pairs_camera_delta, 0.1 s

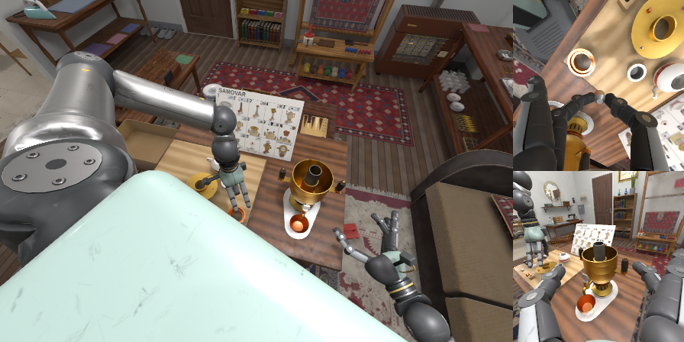R 282 153 567, -33 -75 57, 94 -29 17, 103, tips 0 -61 145, 23 102 130, 0 60 147, -23 102 129. L -84 62 760, 1 53 85, -40 -77 49, 12, tips 0 17 144, 23 -85 142, 0 -12 146, -23 -87 141. Base. Head 35 58. Camera 872, 0 -53 -85

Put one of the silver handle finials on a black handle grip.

R: position x=+0 y=+0 z=+0 rotation rx=-0.1 ry=-0.1 rz=+0.0 grip=+1 thumb thumb_x=+0 thumb_y=+0 thumb_z=+0 index index_x=+0 index_y=-1 index_z=+0 middle middle_x=+0 middle_y=+0 middle_z=+0 ring ring_x=+0 ring_y=+1 ring_z=-1 | L: position x=+57 y=-12 z=-18 rotation rx=+0.1 ry=+2.1 rz=+3.4 grip=-11 thumb thumb_x=+0 thumb_y=-15 thumb_z=-6 index index_x=+0 index_y=-3 index_z=-2 middle middle_x=+0 middle_y=+22 middle_z=-12 ring ring_x=+0 ring_y=+0 ring_z=+0 | base forward=+0 left=+0 turn_left=+0.0
